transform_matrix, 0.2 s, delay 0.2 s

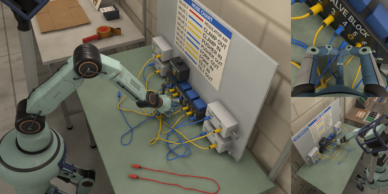R 609 215 39, 59 46 -66, 61 -79 0, 1, tips 0 -10 133, 6 3 130, -7 7 134. Base. Camera 447 -811 1105, 1 72 -70, 100 -2 0
matrix: 0.520 0.614 0.594 0.609 0.408 -0.789 0.459 0.215 0.751 0.003 -0.661 0.039; gripper: 0.001; thumb: 0.000 -0.010 0.133; index: 0.006 0.003 0.130; middle: -0.007 0.007 0.134
base: 0.000 0.000 0.000

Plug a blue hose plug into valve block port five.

matrix: 0.541 0.588 0.601 0.615 0.390 -0.809 0.440 0.219 0.745 -0.003 -0.667 0.047; gripper: 0.000; thumb: 0.000 -0.005 0.130; index: 0.004 0.002 0.129; middle: 0.000 0.001 0.128
